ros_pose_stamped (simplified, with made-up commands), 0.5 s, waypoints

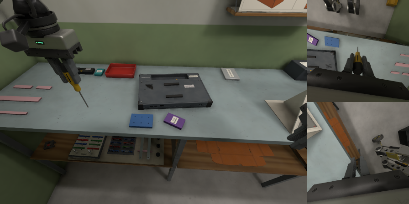R 271 -399 977, 0 0 -100, -95 31 0, 13. L 420 221 1093, 0 0 -100, 15 99 0, 23. Base. Camera 120 -2 1305, 69 -2 -72, -3 -100 0
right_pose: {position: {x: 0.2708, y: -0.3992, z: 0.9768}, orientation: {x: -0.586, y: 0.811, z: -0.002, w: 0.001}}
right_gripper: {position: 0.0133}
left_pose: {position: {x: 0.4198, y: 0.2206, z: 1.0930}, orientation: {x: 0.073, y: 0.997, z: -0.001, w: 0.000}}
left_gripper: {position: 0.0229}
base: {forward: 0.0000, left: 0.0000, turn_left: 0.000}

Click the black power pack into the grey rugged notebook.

right_pose: {position: {x: 0.2718, y: -0.3983, z: 0.9769}, orientation: {x: -0.586, y: 0.811, z: -0.002, w: 0.001}}
left_pose: {position: {x: 0.4199, y: 0.2216, z: 1.0930}, orientation: {x: 0.073, y: 0.997, z: -0.001, w: 0.000}}
left_gripper: {position: 0.0000}
base: {forward: 0.0152, left: 0.0023, turn_left: 0.272}
